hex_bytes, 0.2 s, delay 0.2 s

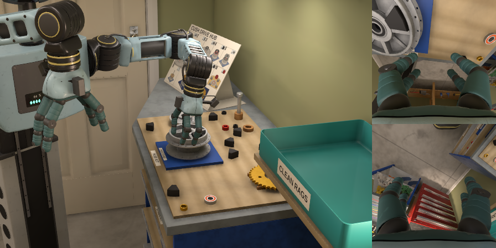R -227 414 876, 0 100 0, 72 0 70, 112, tips 19 -66 131, 19 66 131, -19 66 131, -19 -66 131. L -6 648 1347, -20 98 -7, 37 1 -93, 61, tips 19 39 131, 19 -38 131, -19 -37 131, -19 37 131. Base. Camera 785, 0 41 91, 100 0 0

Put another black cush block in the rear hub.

8037FB7FE8008008000008008008008008008008008008008008008007279C68BA8507E598F72D800800800800800800800800800800800800800800800
